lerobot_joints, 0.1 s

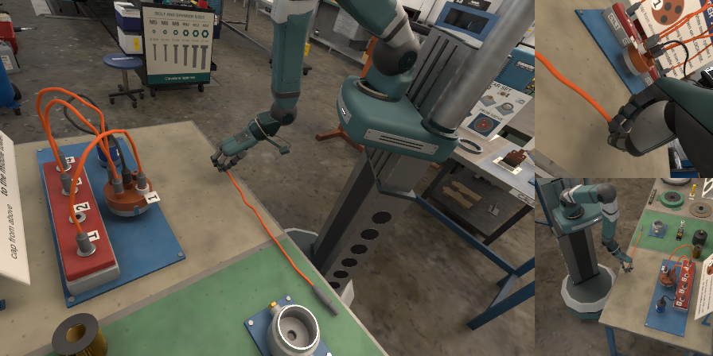R joints -22 55 136 -57 -22, 441 154 884, 26 -14 -96, 77 63 12, 13, tips 15 32 124, 22 61 126, 5 60 125. Torso joints 780. Base. Camera 356 800 1403, -6 -77 -63, -97 -10 21
{"j1.pos": -21.8, "j2.pos": 54.6, "j3.pos": 136.1, "j4.pos": -56.8, "j5.pos": -21.9, "grip.pos": 14, "thumb_x.pos": 14.9, "thumb_y.pos": 32.3, "thumb_z.pos": 124.3, "index_x.pos": 21.6, "index_y.pos": 60.7, "index_z.pos": 125.7, "middle_x.pos": 4.5, "middle_y.pos": 60.0, "middle_z.pos": 125.2, "t1.pos": 779.7, "forward.pos": 0.0, "left.pos": 0.0, "turn_left.pos": 0.0}

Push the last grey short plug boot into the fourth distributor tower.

{"j1.pos": -21.7, "j2.pos": 51.3, "j3.pos": 134.9, "j4.pos": -56.2, "j5.pos": -8.9, "grip.pos": 0, "thumb_x.pos": 16.8, "thumb_y.pos": 48.5, "thumb_z.pos": 119.2, "index_x.pos": 20.8, "index_y.pos": 49.7, "index_z.pos": 122.6, "middle_x.pos": 4.3, "middle_y.pos": 53.1, "middle_z.pos": 122.6, "t1.pos": 779.7, "forward.pos": 0.0, "left.pos": 0.0, "turn_left.pos": 0.0}
